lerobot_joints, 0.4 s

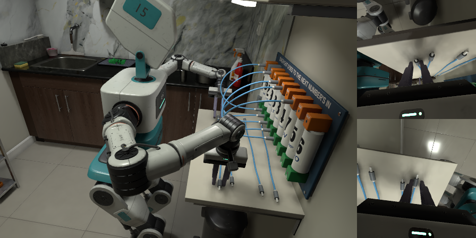R joints 117 65 -108 112 -69 84 -44, 410 -259 15, 0 21 -98, -100 0 0, 23. L joints 111 77 -115 103 -38 68 -78, 412 236 17, -1 -76 -65, 100 -1 0, 23. Torso joints 266. Base. Camera 326 -859 582, -10 87 -48, 99 14 4
{"right_j1.pos": 117.0, "right_j2.pos": 64.7, "right_j3.pos": -107.8, "right_j4.pos": 112.2, "right_j5.pos": -68.8, "right_j6.pos": 83.5, "right_j7.pos": -44.2, "right_grip.pos": 18, "left_j1.pos": 110.8, "left_j2.pos": 77.1, "left_j3.pos": -115.1, "left_j4.pos": 102.9, "left_j5.pos": -37.9, "left_j6.pos": 68.3, "left_j7.pos": -78.5, "left_grip.pos": 18, "t1.pos": 266.0, "forward.pos": 0.0, "left.pos": 0.0, "turn_left.pos": 0.0}

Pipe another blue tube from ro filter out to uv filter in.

{"right_j1.pos": 120.1, "right_j2.pos": 62.7, "right_j3.pos": -107.9, "right_j4.pos": 123.3, "right_j5.pos": -73.0, "right_j6.pos": 89.7, "right_j7.pos": -31.2, "right_grip.pos": 13, "left_j1.pos": 119.9, "left_j2.pos": 77.3, "left_j3.pos": -112.3, "left_j4.pos": 119.9, "left_j5.pos": -59.6, "left_j6.pos": 74.8, "left_j7.pos": -51.3, "left_grip.pos": 13, "t1.pos": 266.1, "forward.pos": 0.0, "left.pos": 0.0, "turn_left.pos": 0.0}
